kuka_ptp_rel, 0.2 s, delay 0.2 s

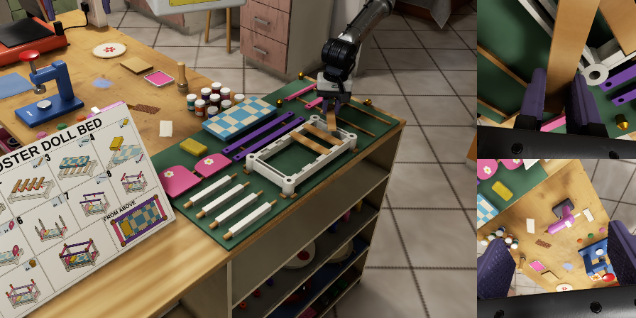R joints 108 59 -79 95 103 -115 40, 489 -373 475, 0 0 -100, 0 -100 0, 94. L joints 79 52 -103 109 76 -72 33, 467 265 89, 0 1 -100, -45 -89 0, 23. Torso joints 410. Base. Camera 1442 -395 817, -73 28 -63, 35 94 1

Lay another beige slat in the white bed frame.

L: PTP_REL {A1 -0.56, A2 -4.35, A3 1.56, A4 -2.79, A5 0.23, A6 -1.25, A7 9.50}
L: GRIP(0.0)
